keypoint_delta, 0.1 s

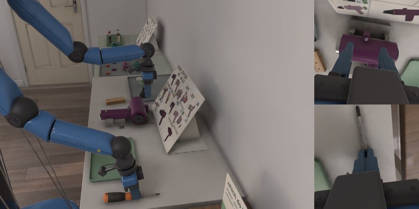R -70 784 730, 21 98 4, 15 0 -99, 5. L -45 655 1291, -1 100 0, 12 0 -99, 50. Base. Camera 802, 0 49 87, 100 -1 0

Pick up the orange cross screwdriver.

R500492500501501495500501505 L500500500500500500500500500 B500500500
